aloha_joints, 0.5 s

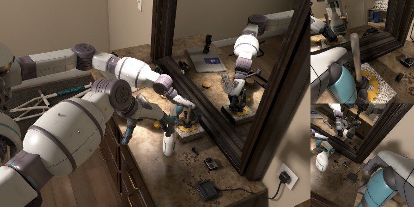R joints 29 116 20 120 102 -66 39, 578 -383 1324, 0 0 -100, 100 0 0, 119, tips 21 -14 152, 30 130 154, 6 130 155. L joints 106 23 -89 68 81 -38 43, 937 -73 949, -9 -47 -88, -97 22 -2, 25, tips 24 -27 133, 25 -89 135, 9 -56 79. Torso joints 455. Base. Camera 314 -1003 2052, 32 68 -66, 92 -38 5
[1.851, 0.398, -1.555, 1.193, 1.416, -0.657, 0.751, 0.21, 0.024, -0.027, 0.133, 0.025, -0.089, 0.135, 0.009, -0.056, 0.079, 0.506, 2.031, 0.356, 2.088, 1.783, -1.150, 0.685, 1.00, 0.021, -0.014, 0.152, 0.030, 0.130, 0.154, 0.006, 0.130, 0.155, 0.455, 0.000, 0.000, 0.000]

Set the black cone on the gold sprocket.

[1.857, 0.404, -1.550, 1.199, 1.420, -0.666, 0.750, 0.23, 0.024, -0.026, 0.133, 0.025, -0.091, 0.135, 0.009, -0.056, 0.079, 0.505, 2.032, 0.357, 2.088, 1.783, -1.150, 0.686, 1.00, 0.021, -0.014, 0.152, 0.030, 0.130, 0.154, 0.006, 0.130, 0.155, 0.455, 0.000, 0.000, 0.000]
